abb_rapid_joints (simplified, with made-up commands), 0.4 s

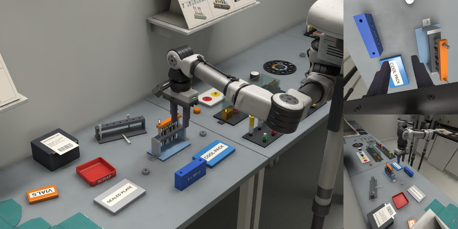R joints -105 95 79 107 -98 -99 -93, 540 372 173, 0 0 -100, 100 0 0, 38. Torso joints 668. Base. Camera -413 1424 1038, 59 -63 -51, -73 -68 0
MoveAbsJ [-104.7,95.2,79.4,106.6,-98.0,-98.5,-92.9], v10, fine, tool0;
g_MoveTo 38.2;
Set_torso [668.1];
Set_base [0.0,0.0,0.0];

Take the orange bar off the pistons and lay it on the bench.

MoveAbsJ [-92.0,96.2,80.8,100.7,-97.7,-97.6,-99.5], v300, fine, tool0;
Set_torso [668.9];
